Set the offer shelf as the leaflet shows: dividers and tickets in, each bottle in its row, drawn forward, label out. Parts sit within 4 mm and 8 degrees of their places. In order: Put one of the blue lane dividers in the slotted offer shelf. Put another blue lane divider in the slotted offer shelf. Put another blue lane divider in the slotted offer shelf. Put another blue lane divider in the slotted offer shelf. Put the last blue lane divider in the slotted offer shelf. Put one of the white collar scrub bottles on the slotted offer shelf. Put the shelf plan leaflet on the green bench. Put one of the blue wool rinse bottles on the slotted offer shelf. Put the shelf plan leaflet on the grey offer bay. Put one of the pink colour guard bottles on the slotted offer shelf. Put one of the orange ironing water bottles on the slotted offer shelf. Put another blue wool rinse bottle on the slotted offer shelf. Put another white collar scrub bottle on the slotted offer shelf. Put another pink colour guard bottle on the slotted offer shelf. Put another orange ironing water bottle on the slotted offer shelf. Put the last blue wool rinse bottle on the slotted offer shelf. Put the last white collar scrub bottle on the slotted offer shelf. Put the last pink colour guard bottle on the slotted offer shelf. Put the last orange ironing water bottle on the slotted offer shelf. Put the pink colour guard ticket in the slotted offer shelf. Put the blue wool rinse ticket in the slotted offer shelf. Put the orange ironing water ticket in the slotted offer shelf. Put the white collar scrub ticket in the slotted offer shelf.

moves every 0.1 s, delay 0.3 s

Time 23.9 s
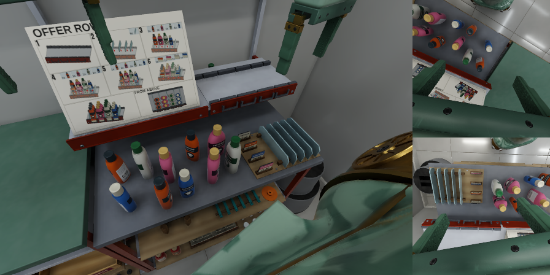C549 R548544342500600501419500441110e601484292 L452532309500600500419500441110e416489248 E464549

hold
B500497502
B500489508
R501500500 B501480516
L503500502 B501471523
B502464529
B502460532
B502458533
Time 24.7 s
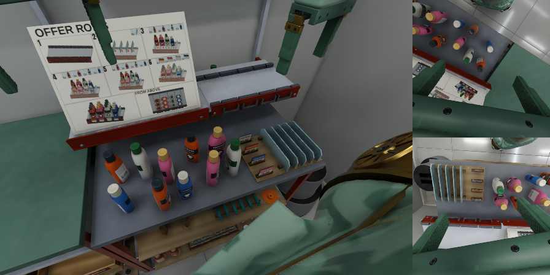C549 R548544342500600501419501441110e601484291 L452532309500600500419501441110e415489248 E464549

B502459532
B502464528
B501470523
B501479516
B501489509
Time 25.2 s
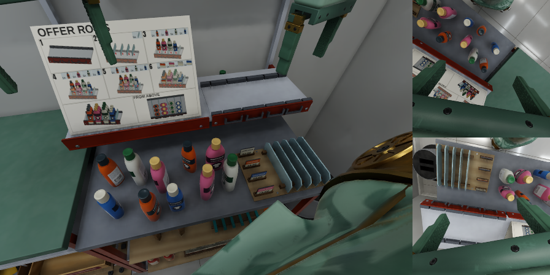C549 R548544342500600501419500441110e600484292 L452532309500600500419500441110e416489248 E464549

hold
hold
hold
hold
hold
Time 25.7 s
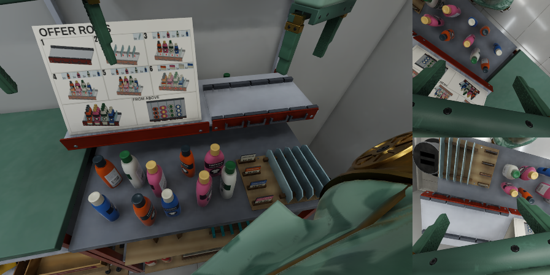C549 R548544342500600501419500441110e601484292 L452532309500600500419500441110e416489248 E464549

hold
hold
R500498499 L500498499
R501493499e496487495 L501492499e502492498
R501484499e494475493 L501484499e504482496
